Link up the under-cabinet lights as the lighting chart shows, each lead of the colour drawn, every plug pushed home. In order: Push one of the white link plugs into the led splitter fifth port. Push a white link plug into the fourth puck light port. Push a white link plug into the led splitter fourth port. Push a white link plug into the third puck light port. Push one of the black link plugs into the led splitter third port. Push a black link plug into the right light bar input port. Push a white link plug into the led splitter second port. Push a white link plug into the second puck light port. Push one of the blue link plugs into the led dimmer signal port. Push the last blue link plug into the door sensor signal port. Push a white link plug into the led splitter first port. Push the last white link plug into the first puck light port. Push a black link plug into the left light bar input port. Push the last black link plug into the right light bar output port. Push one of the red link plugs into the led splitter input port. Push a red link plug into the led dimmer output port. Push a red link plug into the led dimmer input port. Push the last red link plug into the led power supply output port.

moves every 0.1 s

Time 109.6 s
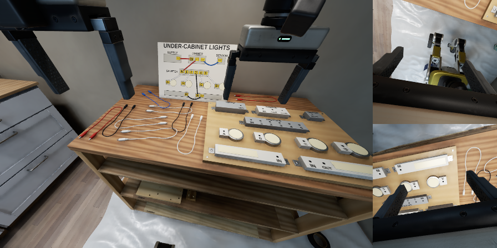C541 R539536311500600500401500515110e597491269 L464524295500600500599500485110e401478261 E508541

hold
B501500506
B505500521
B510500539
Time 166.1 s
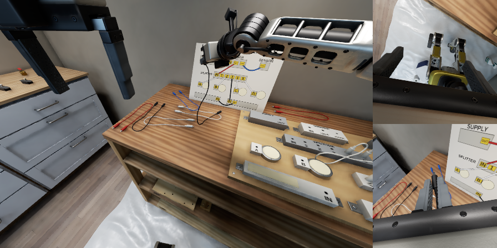C541 R517530380461544581590500544011e589512286 L464524295500600500599500485110e401478261 E508541

R488430489515488508500
R491431489515493508500
R492431490514496508500
R494431493512498507500
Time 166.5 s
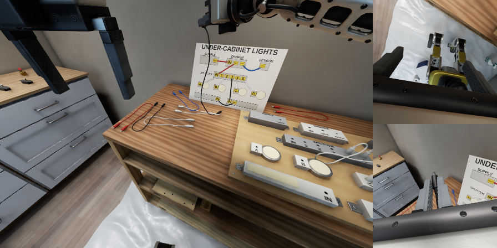C541 R513500376449521583585500552011e592507282 L464524295500600500599500485110e401478261 E508541

R495432495509499506500e491479495
R496433497506498504500
R496433498504497503500
R497439500502496502500
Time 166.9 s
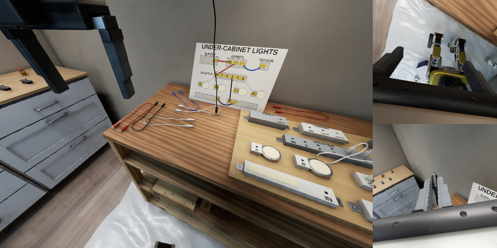C541 R511471375445511582583501556011e586498281 L464524295500600500599500485110e401478261 E508541

R497448501501495501500
R497462500501495500500
R498475500501497500500
R499487500500499500500
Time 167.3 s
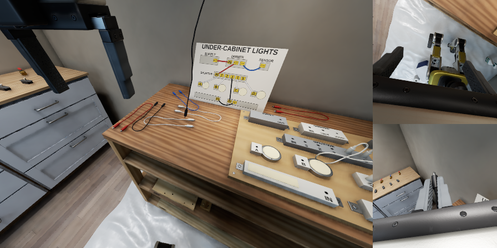C541 R510456375440511579580501561011e576494282 L464524295500600500599500485110e401478261 E508541

R500496500
R500500500500500500500
hold
hold
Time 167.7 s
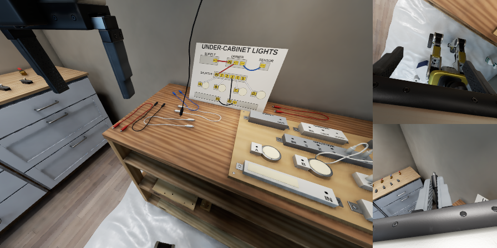C541 R510456374440511579579501561011e575493282 L464524295500600500599500485110e401478261 E508541

hold
hold
hold
hold
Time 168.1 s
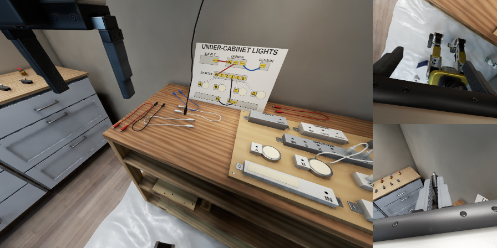C541 R510456374440511579579501561011e575493282 L464524295500600500599500485110e401478261 E508541

hold
hold
hold
hold
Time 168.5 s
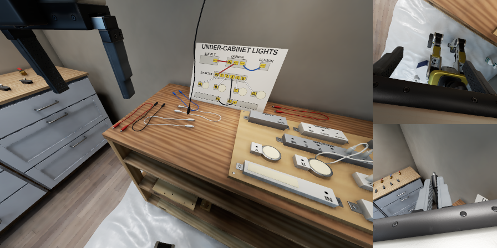C541 R510456374440511579580501561011e575493282 L464524295500600500599500485110e401478261 E508541

hold
hold
hold
hold
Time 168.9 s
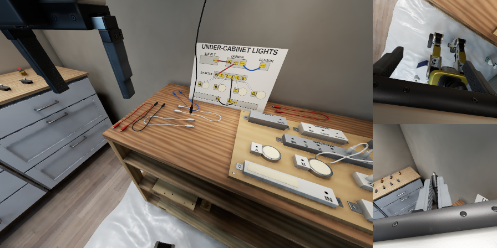C541 R510456374440511579580501561011e575493282 L464524295500600500599500485110e401478261 E508541

hold
hold
hold
hold
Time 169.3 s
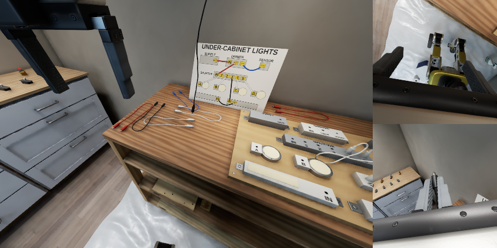C541 R510456374440511579580501561011e575493282 L464524295500600500599500485110e401478261 E508541

hold
hold
hold
hold
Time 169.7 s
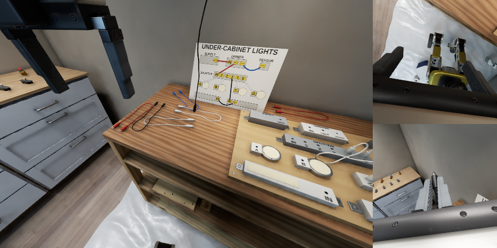C541 R510456374440511579580501561011e575493282 L464524295500600500599500485110e401478261 E508541

hold
hold
hold
hold
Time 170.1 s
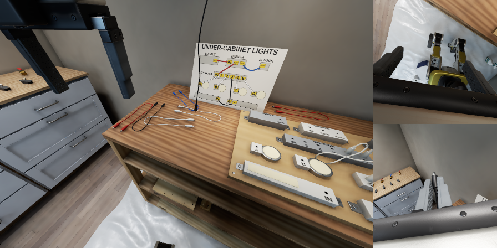C541 R510456374440511579580501561011e575493282 L464524295500600500599500485110e401478261 E508541

hold
hold
hold
hold
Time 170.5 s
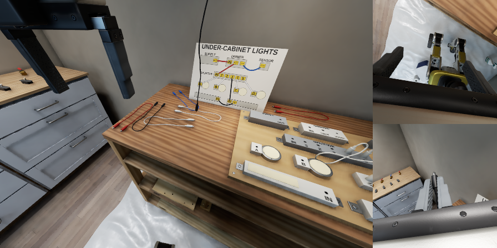C541 R510456374440511579580501561011e575493282 L464524295500600500599500485110e401478261 E508541

hold
R507504496500496500500
R515510490500491499500
R529518482499485499500
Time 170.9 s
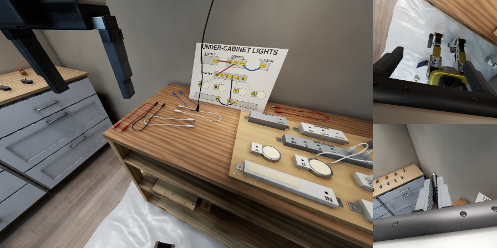C541 R515459372433512574574500567011e580496283 L464524295500600500599500485110e401478261 E508541

R538525474498480498500
R547531469496478495500
R551536468495478492500
R553540469493481488500
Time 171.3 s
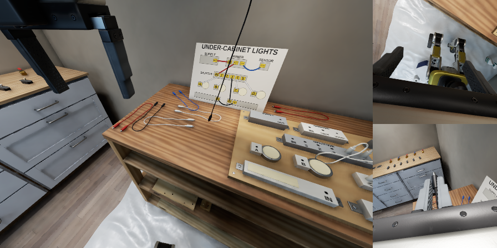C541 R535473359416521550551500586011e595508281 L464524295500600500599500485110e401478261 E508541

R554544471491485485500
R553547473490490481500
R553550475489493477500
R554553477489496475500
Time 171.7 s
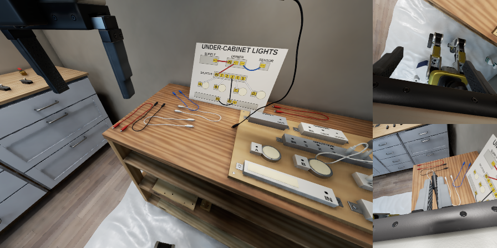C541 R558493348421551534539500592011e604511275 L464524295500600500599500485110e401478261 E508541

R554554478488498474500
R554555478488500472500
R554554478488500472500
R554554478488500473500
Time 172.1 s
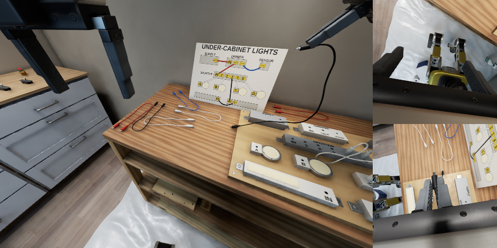C541 R581516339447582522538500592011e611513269 L464524295500600500599500485110e401478261 E508541

R555553479488500473500
R555552479488500473500e513503484
R555551478488500472500e513500481
R554551478488501471500
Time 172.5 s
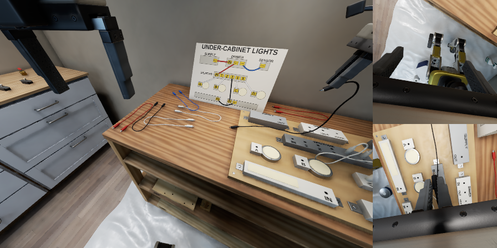C541 R604539330485599506539500592011e617515262 L464524295500600500599500485110e401478261 E508541

R553552479487503471500
R548553481486506470500e506507492
R543553482485508469500e501504500
R534551485485508471500
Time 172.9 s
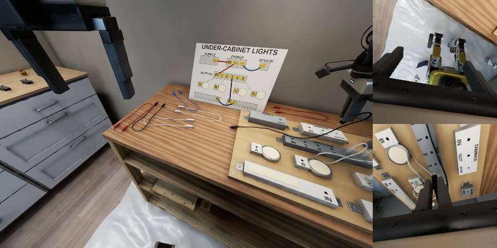C541 R624562321528595484547501588011e619518259 L464524295500600500599500485110e401478261 E508541

R525549489486508475500
R515543493490507482500
R508535495494505488500
R503524498497502494500
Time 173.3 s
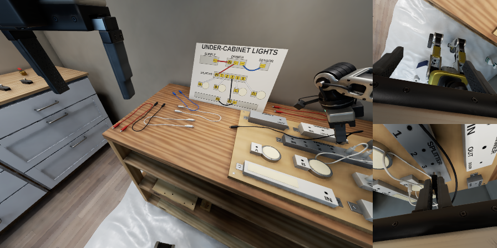C541 R630579318548582468555500583011e616524265 L464524295500600500599500485110e401478261 E508541

R501514499
R500506500
R500502500
hold
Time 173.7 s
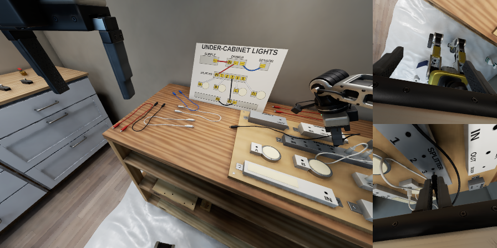C541 R630582318548582468555500583011e616526266 L464524295500600500599500485110e401478261 E508541

hold
hold
hold
hold
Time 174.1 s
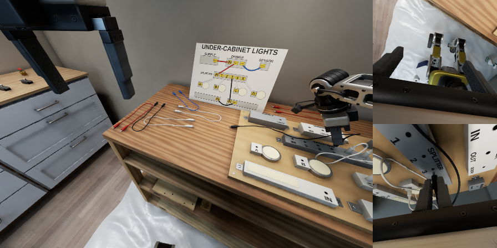C541 R630582318548582468555500583011e616526266 L464524295500600500599500485110e401478261 E508541

hold
R500501500
R500502500
R500504500
R500505500
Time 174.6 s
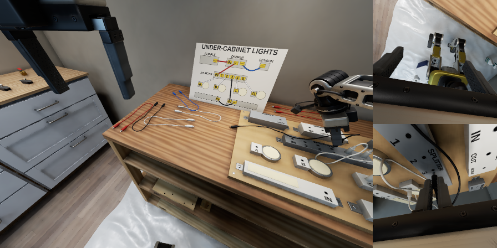C541 R630582319548582468555500583011e616526266 L464524295500600500599500485110e401478261 E508541

R500506500
R499507500
R499508499
R500510499500500500500
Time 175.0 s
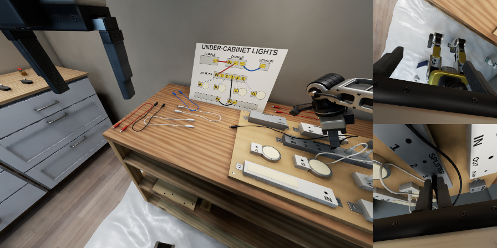C541 R630585319549581468555499583011e616527266 L464524295500600500599500485110e401478261 E508541

R500512499
R500512499
hold
hold
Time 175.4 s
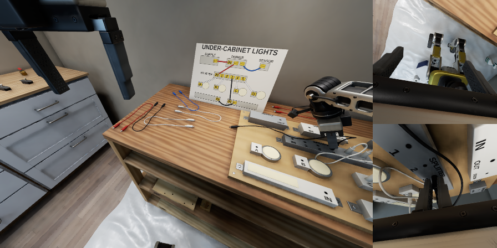C541 R630586319550581468555499583011e616528267 L464524295500600500599500485110e401478261 E508541

hold
R499504500
R499501500499500502515
R499500500
hold
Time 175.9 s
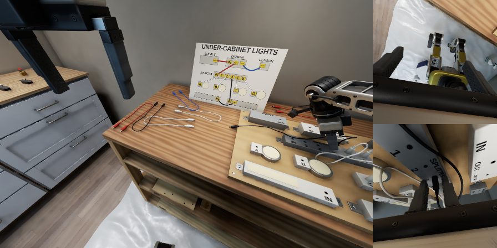C541 R630586318549581467555501583026e616528267 L464524295500600500599500485110e401478261 E508541

hold
hold
hold
R498496502
R496490503
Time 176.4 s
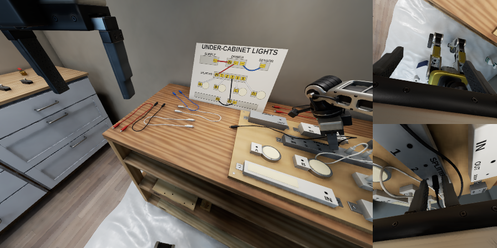C541 R630586319548581467555501583026e616527267 L464524295500600500599500485110e401478261 E508541

R493483505
R491477506501500500500e495486505
R486473509502500502500e493480505
R480472512504499506500e493479504
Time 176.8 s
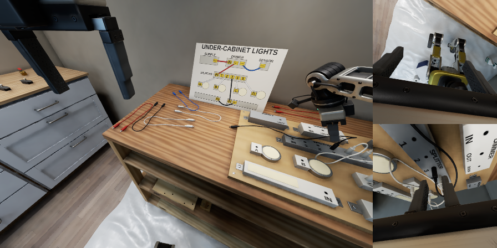C541 R626576321547582469555500583026e614522268 L464524295500600500599500485110e401478261 E508541

R470478518508498513500e494481502
R461486523512497519511
R452496527516497525500
R446504529518496530500
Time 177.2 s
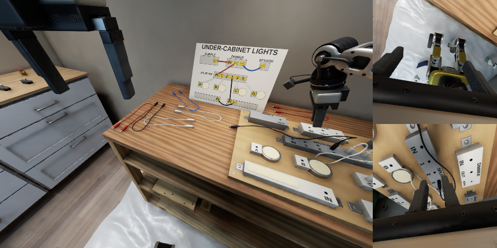C541 R609570331525596485552500586026e613517269 L464524295500600500599500485110e401478261 E508541

R443509530518496532500
R442512531518495532500
R443515530518495533500
R444517529517496533500
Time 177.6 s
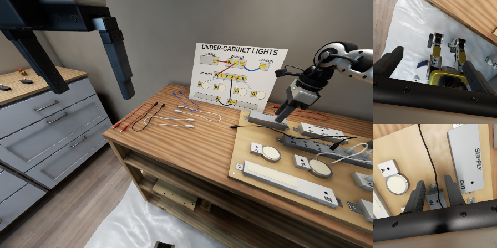C541 R585574344478597511546500589037e615525268 L464524295500600500599500485110e401478261 E508541

R448520526516496532500
R454524523514496530500
R467526517511497525500e497532501
R478526511509498518500
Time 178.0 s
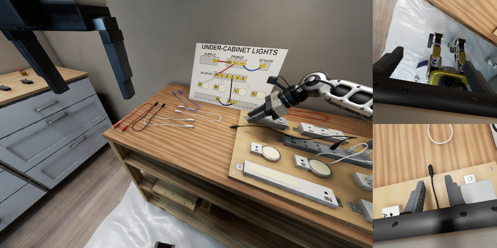C541 R566584353440576526540501591037e614539268 L464524295500600500599500485110e401478261 E508541

R489520506505499510500
R495514502502500504500
R499506501
hold
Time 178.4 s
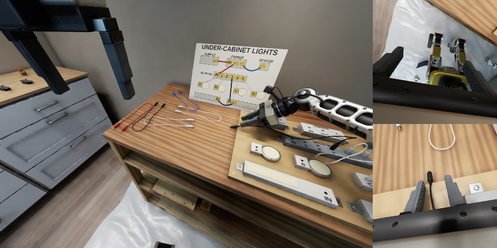C541 R563590355433568529540500592037e613544268 L464524295500600500599500485110e401478261 E508541

hold
hold
R496502500498502497487
R491504499496505492500
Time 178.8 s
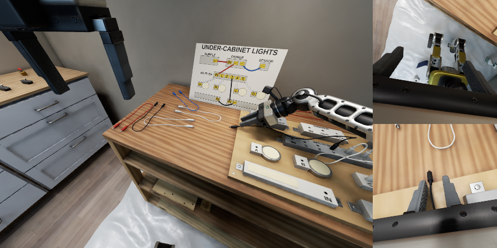C541 R562590355436571529542500591024e613544269 L464524295500600500599500485110e401478261 E508541

R485505499493507486500
R483507499491509483500
R486509499492509486500
R491510499495507490500
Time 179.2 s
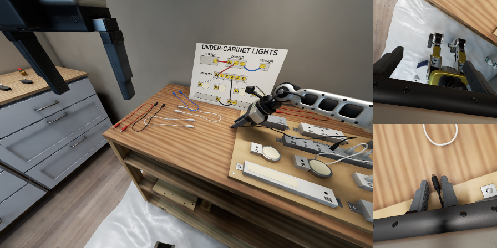C541 R556594354456585527553501585024e610537274 L464524295500600500599500485110e401478261 E509541

R496509499497503495500
R499507500
hold
R500502500500500500476
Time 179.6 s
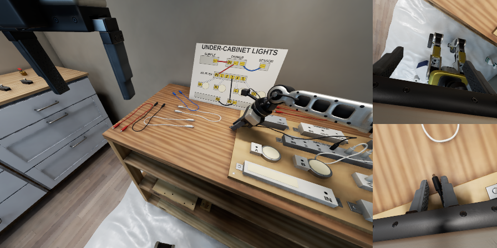C541 R555596354458587526554500584019e608537275 L464524295500600500599500485110e401478261 E508541

hold
hold
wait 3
R501496499500501500500
R503491498500502499500
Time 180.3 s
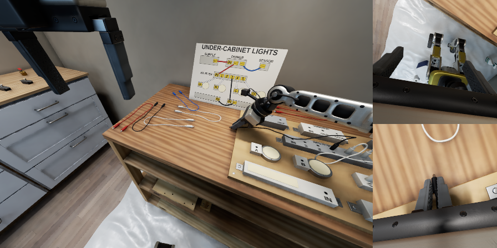C541 R555596354459587526554500584011e608537275 L464524295500600500599500485110e401478261 E508541

R507484495499507498500
R511481490497514497500
R517480485495522495500
R521483479493528493500
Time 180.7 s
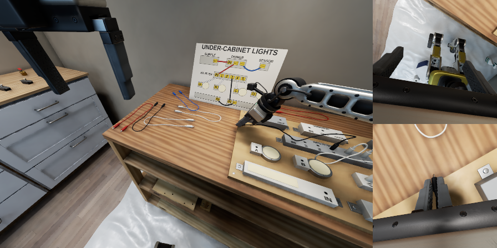C541 R560588350469590530570500572011e612530271 L464524295500600500599500485110e401478261 E508541

R524486474491533493500e511476484
R526488472490535494500e509478485
R526490470489535496500e508484486
R525492469489535497500e507488487
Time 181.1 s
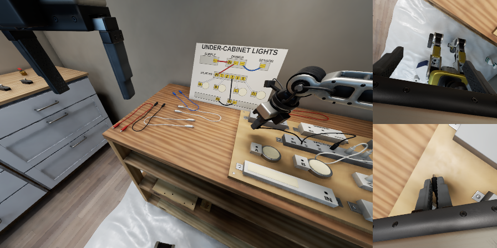C541 R570583338491596528596500530011e616521264 L464524295500600500599500485110e401478261 E508541

R525493468488536498500
R524493467488536500500
R523494466488535502500
R523494467488535503500
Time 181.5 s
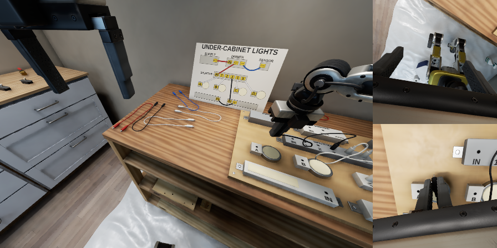C541 R581580324502599513597501478011e620519258 L464524295500600500599500485110e401478261 E508541

R522494467489535504500
R521494467490535505500
R520495467490535507500
R520495468491535508500e512503469
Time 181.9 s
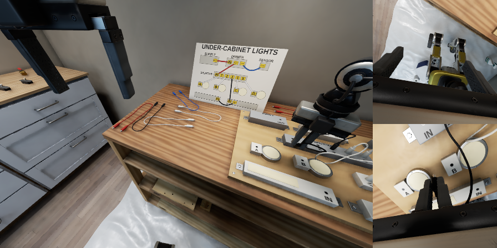C541 R590577310497600498573501432011e625520248 L464524295500600500599500485110e401478261 E508541

R519495469492535509500
R519495469494535510500
R519496470495535510500
R519496471496535510500
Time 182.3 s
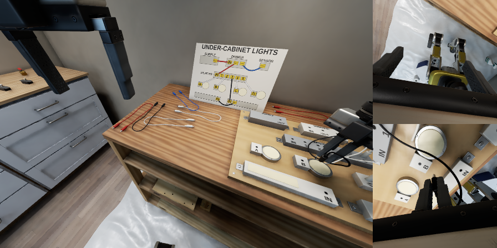C541 R598575297480598495529501404011e630525231 L464524295500600500599500485110e401478261 E508541

R519497472498534511500
R520497472500534511500
R520497472501535511500
R521498473502535511500
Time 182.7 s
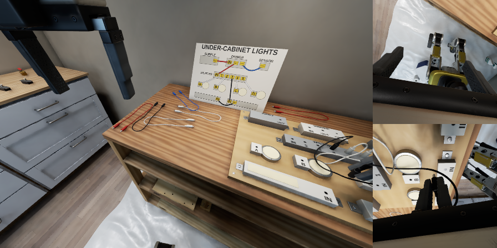C541 R607574285465593509477501403011e630534209 L464524295500600500599500485110e401478261 E508541

R521501475504534510500e484529450
R521503476505534509500e479530452
R519508479505531508500e476527456
R517512482505527507500e475523462
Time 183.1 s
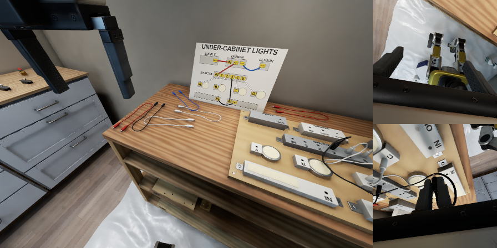C541 R616575275462586534433500425011e621546188 L464524295500600500599500485110e401478261 E508541

R512517487504519504500e479517472
R507519492503511502500e485511483
R504516497501505501500
R501511499
